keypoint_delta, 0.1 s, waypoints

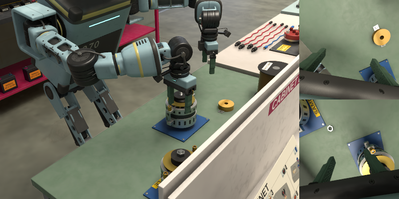R 75 618 990, -1 100 0, -65 -1 76, 71. L 228 631 1333, 0 100 1, 11 1 -99, 110. Base. Camera 784, -2 51 86, 100 5 0

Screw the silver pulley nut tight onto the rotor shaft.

R497514473502499501499500499 L502500500497500499497501499 B500500500
